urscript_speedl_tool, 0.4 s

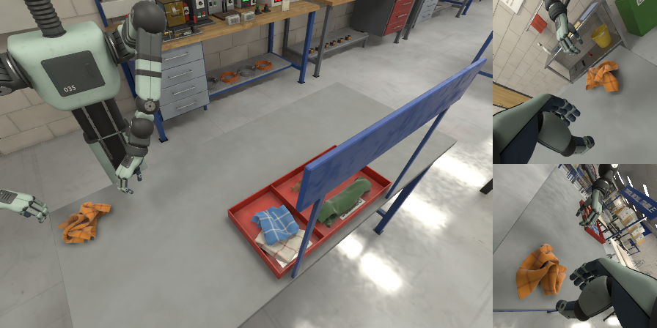R -640 638 414, 0 100 0, 100 0 3, 38, tips 12 14 104, 17 65 106, 4 65 105, -10 65 102. L -384 638 530, 0 100 -1, 54 1 84, 38, tips 13 -14 105, 17 -65 106, 3 -65 106, -11 -65 102. Base. Camera 770, -1 72 69, 100 1 0

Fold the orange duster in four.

speedl(in_tool([-0.001, 0.007, 0.001, 0.00, 0.00, 0.00]), a=5) # right
rq_move(135) # right
set_thumb([0.000, 0.000, 0.000]) # right
set_index([0.000, 0.000, 0.000]) # right
set_middle([0.000, 0.000, 0.000]) # right
set_ring([0.000, 0.000, 0.000]) # right
speedl(in_tool([-0.006, 0.002, 0.003, 0.00, 0.01, 0.00]), a=5) # left
rq_move(135) # left
set_thumb([0.000, 0.000, 0.000]) # left
set_index([0.000, 0.000, 0.000]) # left
set_middle([0.000, 0.000, 0.000]) # left
set_ring([0.000, 0.000, 0.000]) # left
set_base([-0.021, -0.020, 0.001])
